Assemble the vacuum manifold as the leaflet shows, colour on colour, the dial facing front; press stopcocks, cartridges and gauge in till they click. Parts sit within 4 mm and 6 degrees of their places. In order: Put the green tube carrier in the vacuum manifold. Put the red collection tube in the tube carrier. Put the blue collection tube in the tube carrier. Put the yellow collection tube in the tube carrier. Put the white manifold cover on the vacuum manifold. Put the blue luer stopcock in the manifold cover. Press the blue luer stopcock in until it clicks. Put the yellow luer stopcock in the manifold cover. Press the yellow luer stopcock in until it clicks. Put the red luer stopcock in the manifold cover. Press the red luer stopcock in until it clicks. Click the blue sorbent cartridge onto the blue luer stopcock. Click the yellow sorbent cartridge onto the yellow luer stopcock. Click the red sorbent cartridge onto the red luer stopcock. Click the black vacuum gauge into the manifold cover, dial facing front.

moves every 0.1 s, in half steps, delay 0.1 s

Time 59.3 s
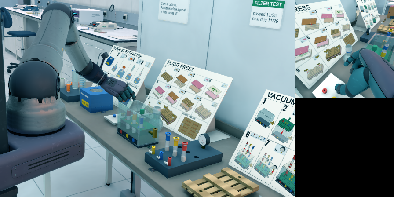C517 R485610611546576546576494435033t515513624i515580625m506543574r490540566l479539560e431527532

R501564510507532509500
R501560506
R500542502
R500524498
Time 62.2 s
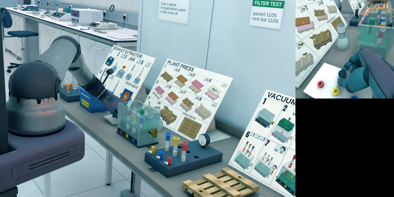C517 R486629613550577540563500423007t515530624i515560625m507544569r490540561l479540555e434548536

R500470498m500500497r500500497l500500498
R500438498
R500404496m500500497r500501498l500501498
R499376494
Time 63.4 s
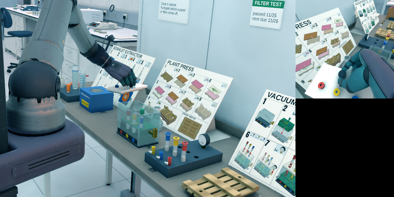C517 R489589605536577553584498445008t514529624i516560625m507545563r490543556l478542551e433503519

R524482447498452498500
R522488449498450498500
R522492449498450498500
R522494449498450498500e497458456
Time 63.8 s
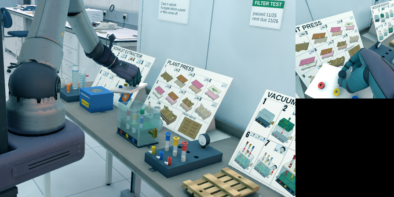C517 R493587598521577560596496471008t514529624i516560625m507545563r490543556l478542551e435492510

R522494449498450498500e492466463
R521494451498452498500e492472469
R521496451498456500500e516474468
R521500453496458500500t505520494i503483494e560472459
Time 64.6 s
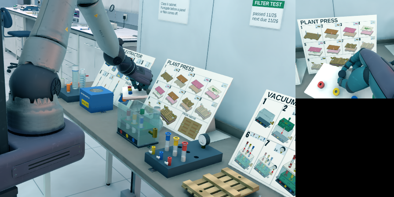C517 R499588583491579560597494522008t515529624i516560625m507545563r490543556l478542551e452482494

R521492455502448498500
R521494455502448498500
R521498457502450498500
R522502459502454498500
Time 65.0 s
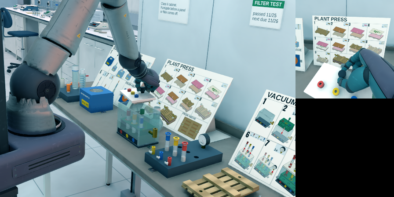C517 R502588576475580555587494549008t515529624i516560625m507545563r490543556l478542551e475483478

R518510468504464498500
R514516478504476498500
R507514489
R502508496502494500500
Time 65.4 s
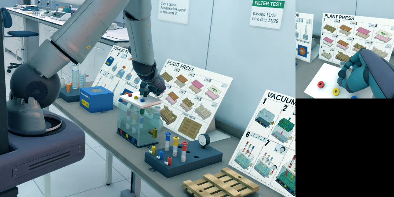C517 R505591571468580551578492562008t515529624i516560625m507545563r490543556l478542551e490489467

hold
hold
hold
hold
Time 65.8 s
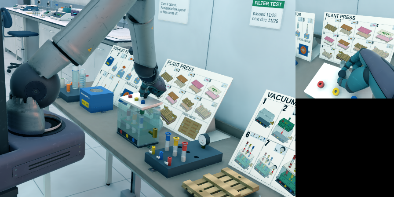C517 R505591571467579551577492563008t515529624i516560625m507545563r490543556l478542551e491490466

R502504502498498502500
R504510504496498504500
R504516504497498506500
R502516502
R498512502
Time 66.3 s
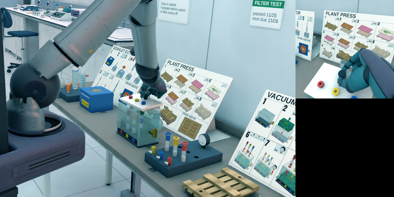C517 R505593572465579550577494564008t515529624i516560625m507545563r490543556l478542551e494493466

R496506502
R494502505
hold
R498500502502500500500
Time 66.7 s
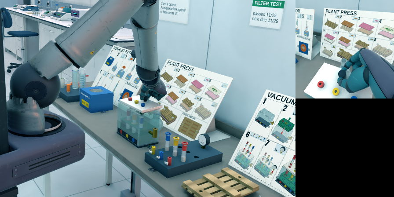C517 R505595573464579549577495564008t515529624i516560625m507545563r490543556l478542551e495493467

R500500498504500502500
R500502496504500504500
R499502494504500504500
R497502492
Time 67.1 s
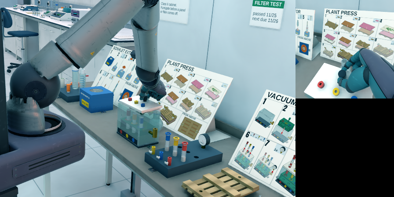C517 R505595573463578551577494564008t515529624i516560625m507545563r490543556l478542551e496495467

R493500491
R491498489
R491498491500500502500
R495502494496500504500
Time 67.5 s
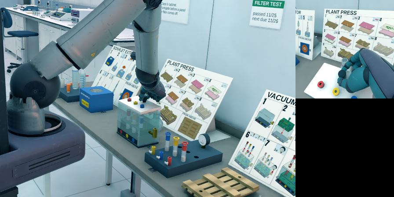C517 R504596572463577552577494564008t515529624i516560625m507545563r490543556l478542551e497495466

R500506498495500509500t505519494
R504510502493500511500
R506510501493500513500
R504508502
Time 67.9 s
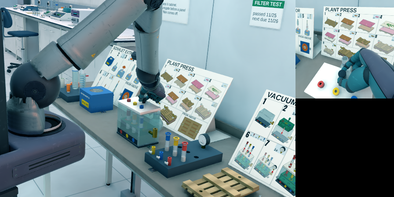C517 R504597572460577550577498564008t516530624i516560626m507545563r490543556l478542551e498496465

hold
R500500498498500502500
R500498498
hold
hold
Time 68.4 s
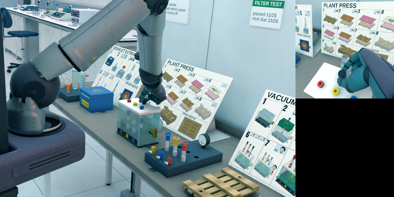C517 R504598572457577548577503564009t516529624i516560626m507545563r490543556l478542551e500498465

Rt502510497i501491497
Rt500501500i500499500
R500496498t500498500i500502500
Rt501496500i500504500
Rt500494500i499508500m500500502r500499502l500499501
Ri499508500m500500504r500497503l500499504
Rt499499500i500504500m500499504r500498506l500499503
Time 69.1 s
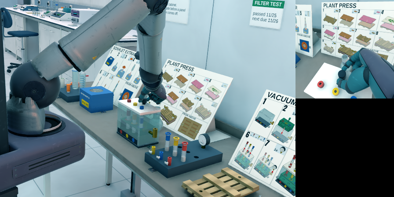C517 R504597572457577548577503564015t516525624i516565626m507545563r490543556l478541551e500498465

Rt499502500m499499507r500499504l501499505
R498490498t499505499i500495499m499499508r500500507l501499505
R498472498t500510498i501489498m500500504r500500503l501499503
R500458482500504500500t500504499i500495499m500500503r500500503l500499502
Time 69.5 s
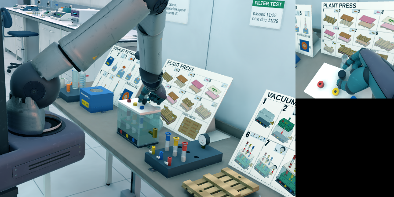C517 R504597572457577548577503564016t515525624i515568626m506543571r490540563l479540557e500498464

R505452453502512500500t501509498i501492498m500500499r500500499l500500499
R509470420502522500500t500497501i499505501m500500502r500500501l500500501
R512500394504534500500m500500501r500500501
R513530384502542500500
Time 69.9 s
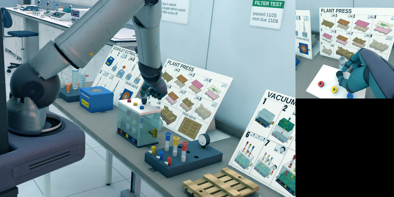C517 R506591565461576552582503558007t515531623i516563625m506543573r490540565l479539559e492489458

R513542386502546500500
R512542396502548500500
R511538404502548500500
R508534415502548500500
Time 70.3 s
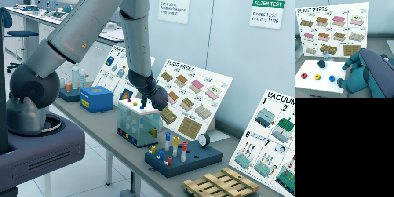C517 R509597547476575561594502535013t515527624i515566625m506543574r490540566l479539559e485484460

R507530421502550498500
R504528429502550498500
R503526435500550498500
R503524439500550498500
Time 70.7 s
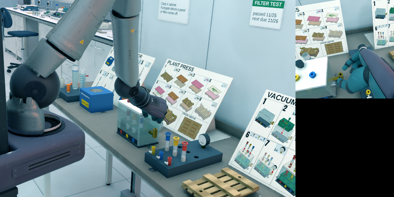C517 R511602535494574567600501508013t515527624i515566625m506543574r490540566l479539559e483484465

R502522445500548500500
R502522449500548500500
R501520454500548500500
R499520456500550498500
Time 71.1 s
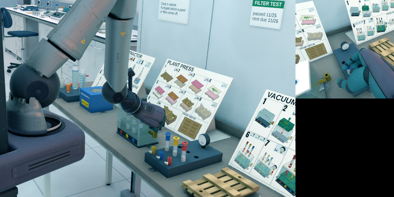C517 R512605527510574566599501483013t515527624i515566625m506543574r490540566l479539559e483485470

R499518458500550498500
R499518460500550498500
R501516460502550498500
R501518460502550498500
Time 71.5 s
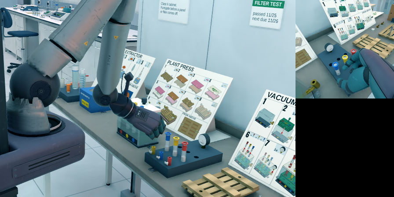C517 R513608520529574561590501457013t515527624i515566625m506543574r490540566l479539559e484488478

R501518460500550498500
R502522464500548500500
R506528465500548500500
R509540469500544500500
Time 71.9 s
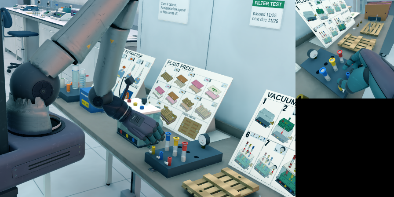C517 R515612512547573549572500431013t515527624i515566625m506543574r490540566l479539559e486494485

R513552476500536498500
R515558488500524500500
R514554496500514500500
R510540501
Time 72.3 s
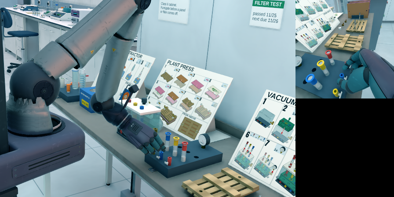C517 R517619509556573540558500419013t515527624i515566625m506543574r490540566l479539559e490501490

hold
R502508500
hold
hold
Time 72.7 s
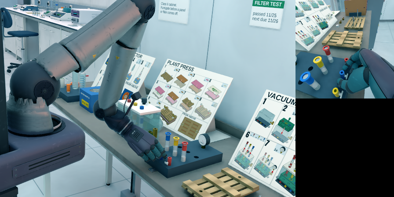C517 R518624509557573538556500417013t515527624i515566625m506543574r490540566l479539559e493506493

Rt500505500i500495500
hold
R500498500t500505500i500495500
Rt500504500i501494500
Rt500504500i501495500
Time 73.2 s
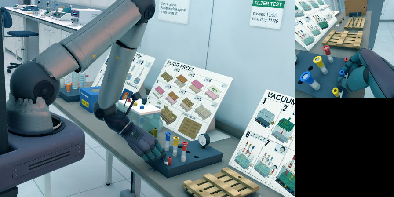C517 R518624509556573538556500417005t515532624i515561626m506543574r490540566l479539559e492506493

Rt500504500i501494500
Rt500501499i500497499
Rt500505498i501493497m500500499r500500499l500500499
Rt501510497i502489496m500500497r500500497l501500497
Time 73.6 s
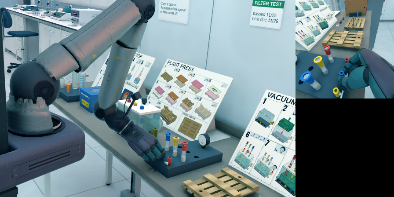C517 R518624509556573538556500417003t515533624i516558626m506543574r490540566l479539559e492506493

Rt501512496
R500496498m500500497r500500497
R500484498i501490496m500500497r500500497l501500498
R500468498t501510497i501489496m500500497l500500498
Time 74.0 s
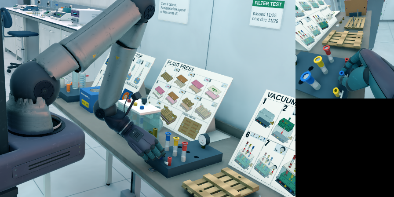C517 R518624509556573538556500417001t515535624i517557626m506544571r490540563l479539557e492506493

R494442499m500500497r500500497l500500498
R487420506m500500497r500500497l500500498
R475406527500498500500
R466406554500496500500m500500497r500501498l500501498
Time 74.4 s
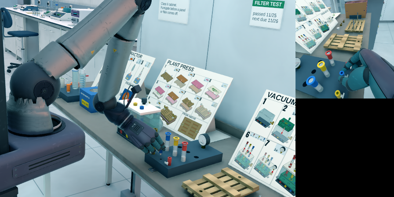C517 R517615510556573538556500417001t515534624i516557625m506544567r490540559l479539554e486495487

R459414581500492500500e446448482
R457424598500492500500m500500497r499501498
R455432604500492500500
R456434608502492500500m500501498r499501499l500501499
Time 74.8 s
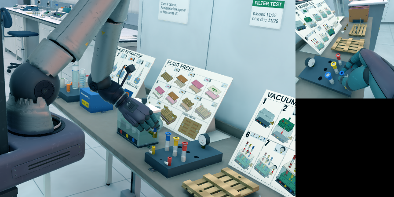C517 R511602520555573540559500419001t515534624i516557625m507544565r490541557l479540552e479488485

R454434608502492500500
R454434608502492500500
R456438606500492500500r500502499l500501499
R459448603500492500500
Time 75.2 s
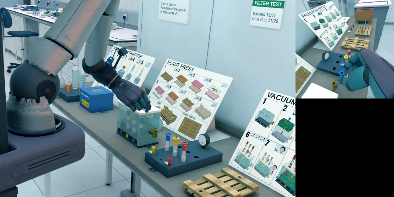C517 R503590541553573543562500422002t515534624i516557625m507545563r490542556l478541551e472486488

R476478585
R493512565
R507534540
R512536521
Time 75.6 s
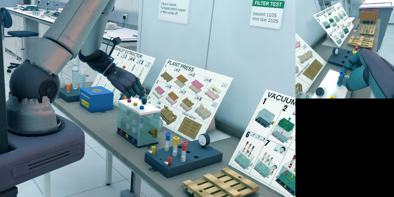C517 R498586554552573544565500424002t515534624i516557625m507545563r490543556l478542550e471488493

R509524507
hold
hold
hold
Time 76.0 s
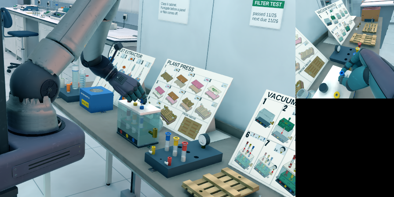C517 R500591557552573544565500424002t515534624i516557625m507545563r490543556l478542550e473492497

hold
R502502498
hold
R502504498
R502504496
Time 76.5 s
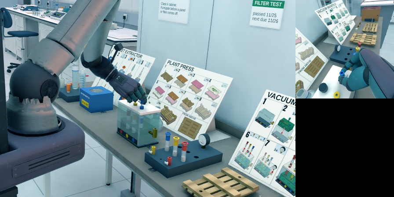C517 R500592557552573544565500424002t515534624i516557625m507545563r490543556l478542550e473493497

R502506496
R502508496502498500500
R502508496504494500500
R500508496506490499500
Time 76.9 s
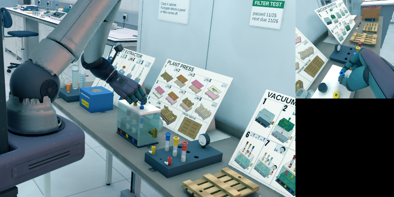C517 R500593557552573545566500424002t515534624i516557625m507545563r490543556l478542550e473493498

R499504494
R500502496502494500500
hold
hold
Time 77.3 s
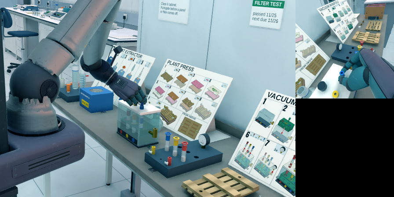C517 R500594557550572548568502427002t515534624i516557625m507545563r490543556l478542550e474493497

hold
R500500496t501508498i501492498
R500502496t500503499i500497499
Rt500499500i500501500
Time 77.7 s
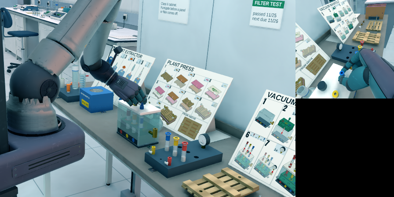C517 R500594557550572548569502427002t515534624i516557626m507545563r490543556l478542550e474493497

Rt500497500i500503500
Rt500495500i500505500
R502498498t500494500i499507500m500499505r500498504l501498504
R500486498t500497500m500499504l500499503
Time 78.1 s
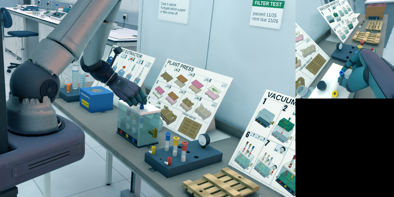C517 R500595556550572548569502427008t515530624i516561625m507545563r490543556l478542551e474493497

R498474498m500499508r500498507l501498506
R496468500m500500504r500500504l500499503
R492470503m500501504r500500504l500500502
R485480514m500500502r500500502l500500502
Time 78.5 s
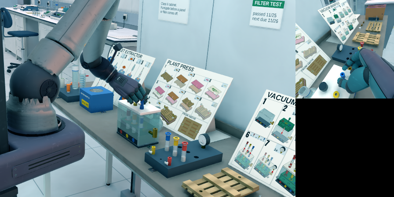C517 R500591557550572548569502427012t515528624i515566626m507544570r490541562l478540556e473491495

R478490521m500500502r500500502
R480498518m499500502r500500502
Rm499500502l501500501
Rr500499501l501500501
